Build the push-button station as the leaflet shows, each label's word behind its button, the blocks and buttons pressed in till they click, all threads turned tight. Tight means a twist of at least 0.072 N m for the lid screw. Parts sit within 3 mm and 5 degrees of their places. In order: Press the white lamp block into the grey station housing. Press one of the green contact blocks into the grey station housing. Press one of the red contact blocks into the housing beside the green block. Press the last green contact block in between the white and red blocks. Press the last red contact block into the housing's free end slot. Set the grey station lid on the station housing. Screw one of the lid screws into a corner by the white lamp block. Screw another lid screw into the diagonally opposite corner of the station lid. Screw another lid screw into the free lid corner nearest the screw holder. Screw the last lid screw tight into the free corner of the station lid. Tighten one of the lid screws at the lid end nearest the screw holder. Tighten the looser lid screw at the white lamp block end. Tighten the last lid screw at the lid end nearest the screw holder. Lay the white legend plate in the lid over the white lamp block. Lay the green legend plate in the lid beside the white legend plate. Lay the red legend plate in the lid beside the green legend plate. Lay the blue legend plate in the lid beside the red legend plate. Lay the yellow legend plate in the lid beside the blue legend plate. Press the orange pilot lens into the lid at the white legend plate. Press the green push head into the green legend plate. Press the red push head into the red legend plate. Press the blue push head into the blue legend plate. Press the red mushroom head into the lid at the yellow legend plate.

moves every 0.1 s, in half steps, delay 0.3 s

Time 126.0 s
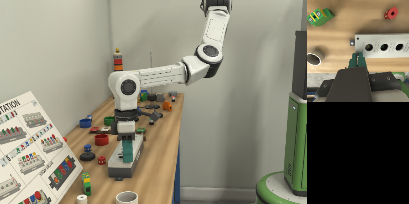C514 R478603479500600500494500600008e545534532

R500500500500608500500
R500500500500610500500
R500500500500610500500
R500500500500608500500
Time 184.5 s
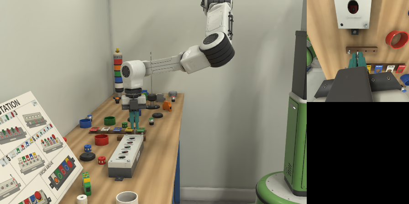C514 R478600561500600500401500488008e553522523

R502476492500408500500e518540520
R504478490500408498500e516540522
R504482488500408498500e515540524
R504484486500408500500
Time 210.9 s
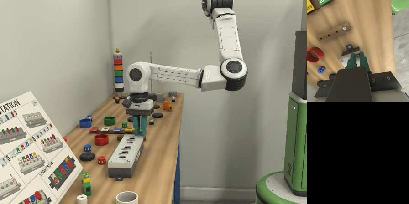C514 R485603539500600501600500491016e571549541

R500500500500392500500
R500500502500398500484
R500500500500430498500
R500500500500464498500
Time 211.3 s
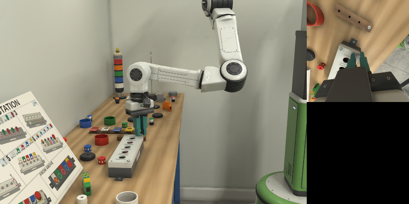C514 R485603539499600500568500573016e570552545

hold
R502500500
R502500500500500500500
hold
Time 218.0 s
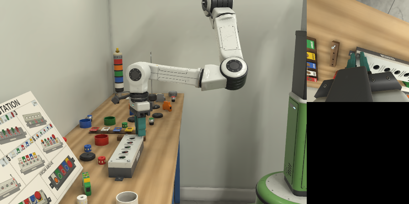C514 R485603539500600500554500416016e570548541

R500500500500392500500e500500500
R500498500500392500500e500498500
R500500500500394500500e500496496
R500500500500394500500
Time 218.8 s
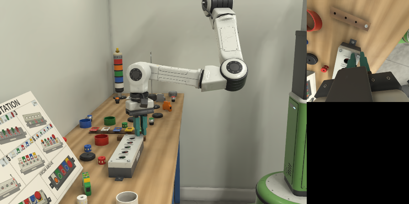C514 R485603539499600500581500558016e570552545

R500498500500486498500
hold
hold
hold
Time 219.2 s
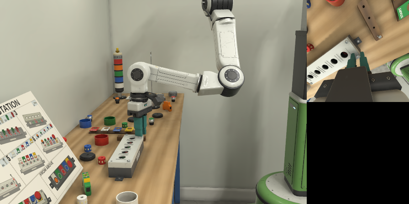C514 R485603539500600500548500588009e569556550

hold
hold
R500500500500546500500
R500500500500590502500
R500500500500606502500
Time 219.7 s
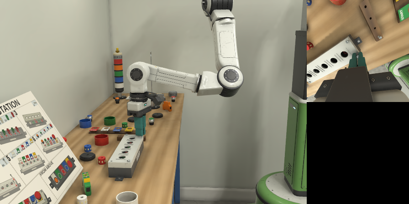C514 R485603539500600500548500588007e569556550

R500500500500608500500
R500500500500608500500
R500500500500608500500
R500500500500608500500
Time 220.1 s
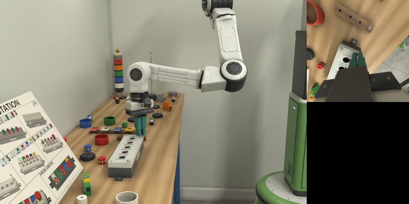C514 R485603539500600500594500533007e571546539

R500500500500606500500
R500500500500606500500
R500498500500608500500
R502498500498608500500e485448470
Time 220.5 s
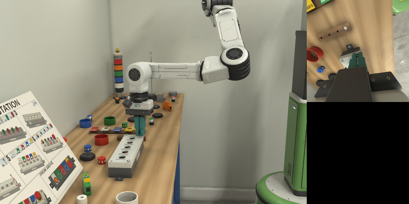C514 R485603539500600501589500455007e569534529

R502498500498608500500
R502498500500608500500
R502498500500608498500
R502498500500606498500e476454483
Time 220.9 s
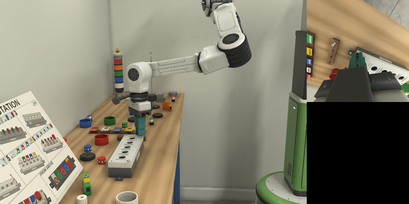C514 R485603539500600500519500402007e566522522

R502498500500606498500
R502498500500608500500
R502498500500608500500
R502498500500608500500
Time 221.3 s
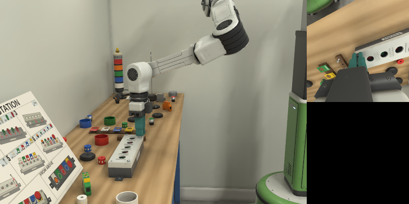C514 R485603539500600500442500418007e561511518

R500498500500608498500
R500498500498608498500
R500498500498608500500e474458497
R500498500500608500500e488476498
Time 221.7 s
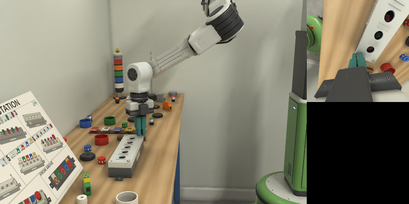C514 R485603539500600500403500476007e554499515

R500498500500606500500e492488500
R500498500500606500500e500498500
R500498500500608500500e506508500
R500498500500608500500e502502500
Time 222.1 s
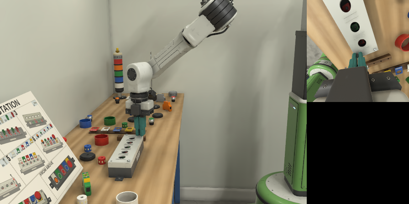C514 R485603539500600500421500561007e550494515

R500498500500608500500e502502500
R500498500500608500500e498498500
R500498500500602500510e500500500
R500498500500572500509
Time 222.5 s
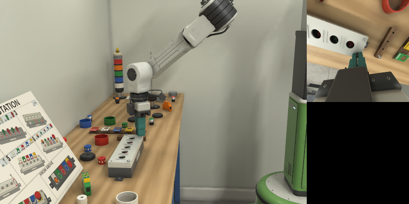C514 R485603539500600500480500598007e551494515

R500498500500536500500
R500498500500514500500
hold
hold
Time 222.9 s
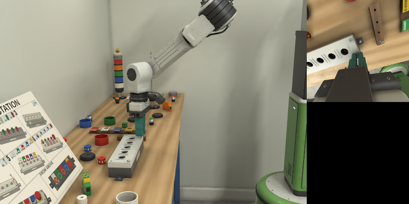C514 R485603539500600500534500594016e550493515

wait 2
R502484500500492500503
R500470502500482500500e516488496
R500464508500466500500e520492496
R500466514500450500500e518504498
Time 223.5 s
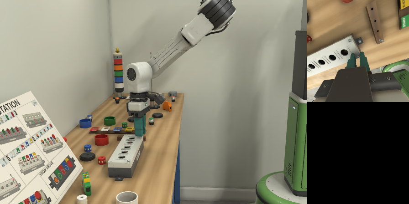C514 R485603539500600500534500594016e550492515

R501470524500434500500
R501478532500422500500
R501486538500416500500
R503492540500414500500e512544506
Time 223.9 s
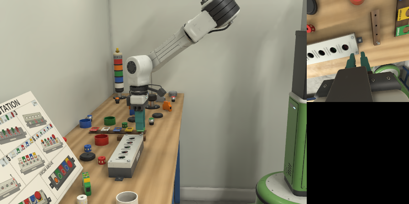C514 R485595541500600500504500600019e554492514

R503496540500414500500e514550508
R501500540500416500500e508554512
R501506538500424500500e506550512
R501510534500434500500e504550514
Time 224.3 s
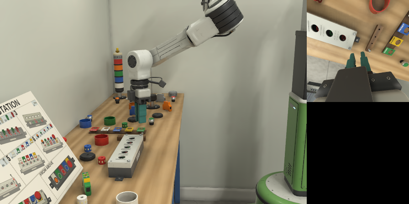C514 R486592550500600500438500579019e557501515

R503514530500446500500
R503518526500458500500
R502520516500476500500
R500520508
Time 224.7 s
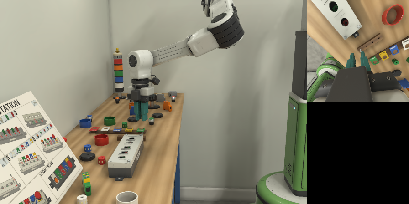C514 R486594557500600500410500543019e558512518

R500512504
R500504502500500500500
hold
hold
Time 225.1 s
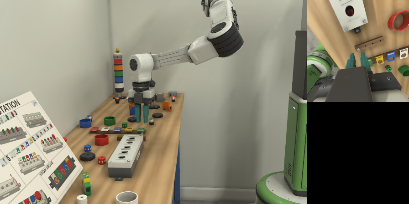C514 R486598560500600500404500529019e558516520

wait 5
R500516500
R500534500
R498540500
R498536500
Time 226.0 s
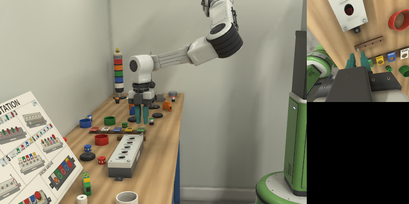C514 R486600560500600500404500529019e558517520

R500526500e502520508
R500518500
R500510502
R500506502
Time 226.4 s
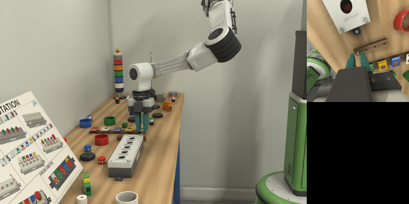C514 R486607560500600500404500529019e557521522

R500504500
hold
hold
R500498500500500500481
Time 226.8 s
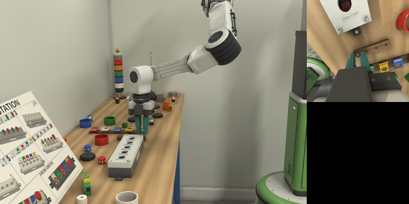C514 R486609560500600500404500529019e557522522

hold
hold
hold
hold
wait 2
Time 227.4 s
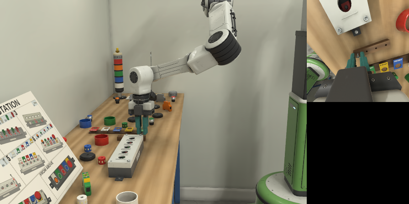C514 R486609560500600500404500529008e557522522

hold
R500480500
R500460500500498500500
R500442498500490500500
R500432494500478500500
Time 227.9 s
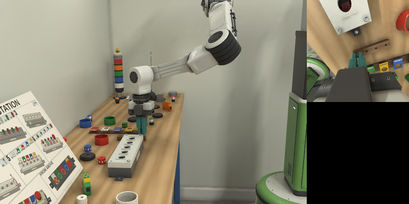C514 R486608560500600500404500529008e557521522

R496436478500450500500e520492496
R491448462502426500500e524506501
R487464452502414500500e522516506
R487476448500410500500e516524510
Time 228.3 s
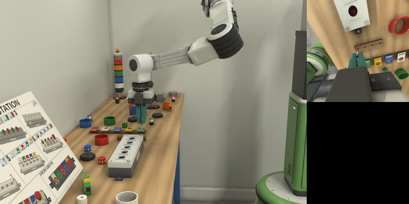C514 R485594558500600499400500509008e560517520

R487484448500408500500e512526512
R487488452500408500500e510526512
R487490452498408500500e504528514
R489492454498408500500e502530516
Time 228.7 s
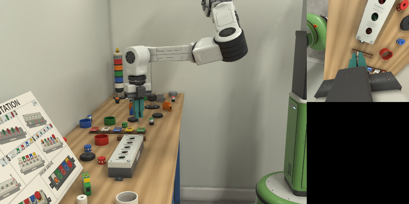C514 R482588547500600500416500445008e564521521

R489494456500408500500e498530516
R489496456500408500500e496528516
R489496458500408500500e492528516
R489496458500408500500e490526516
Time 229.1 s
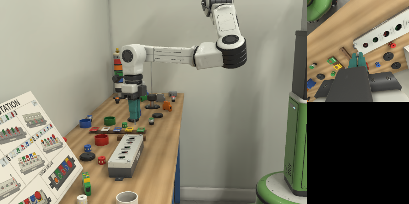C514 R479586536500600500479500402008e565527525

R489496458498408500500e488526516
R489496458498408500500e486524516
R489498460500408500500e482522516
R489500458500408500500e480520516
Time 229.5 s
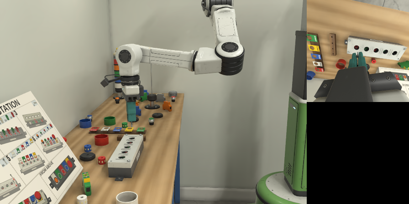C514 R477586527500600500547500412008e563533528

R489500458498408500500e482508508
R489500458498408500500e484492496
R489498456500408500500
R489498456500408500500
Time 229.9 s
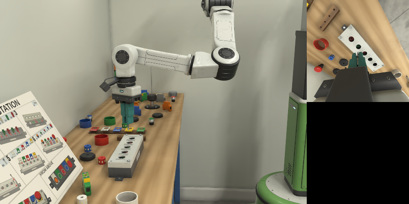C514 R475586519500600500589500454008e559537531

R489500456500408500500
R489500452498408500500
R487502452498408500500
R485502450500408500500
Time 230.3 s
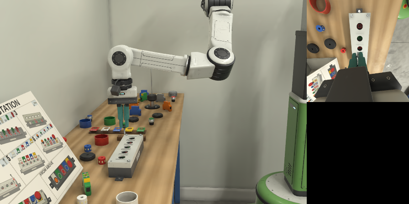C514 R472586509500600501598500522008e554537532

R487502446500410500500
R487504442498412500500
R485506442498420500500
R485508444498432500500
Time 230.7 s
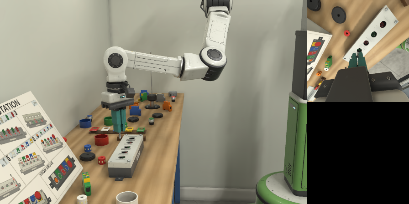C514 R469586497500600501554499584008e546536533

R487512446498454500500
R487516452500476500500
R491518466
R496516482
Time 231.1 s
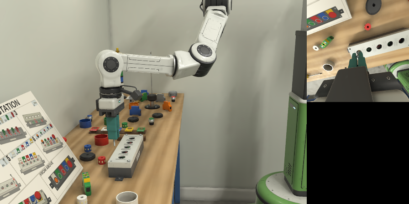C514 R465589485500600500513500599008e537531533

R500510492498500502500
hold
hold
hold
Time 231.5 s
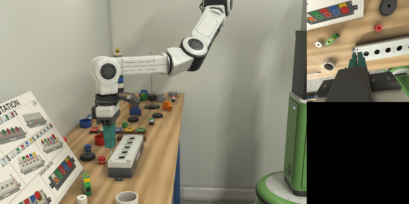C514 R465592481500600500511500599008e532528533

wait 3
R500514500
R498526500
R498526500
R500516500
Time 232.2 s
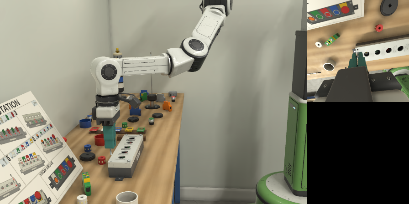C514 R464594481500600500512500599008e532528534

R502510500
R500506500
hold
R500500500
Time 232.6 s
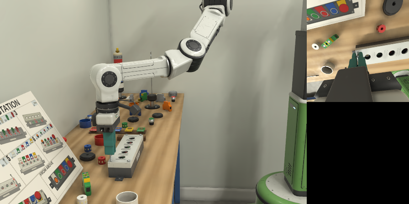C514 R464597481500600500511500599008e531529535

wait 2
R500510500
R500520500
R500520502
R502514502
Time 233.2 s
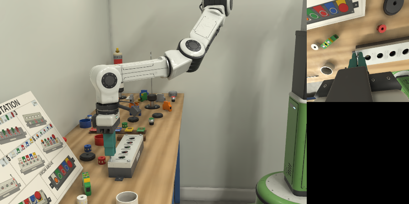C514 R464598481500600500512500599008e530529535

R502508500
R500504500500508500500
R500502500500544500500
R500502500500582500500
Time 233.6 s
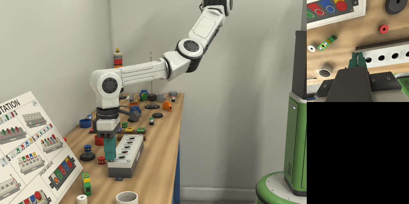C514 R464602481500600500512500599008e529529536

R500502500500602500500
R500502500500606500500
R498502500500606500500
R498502500500606500500
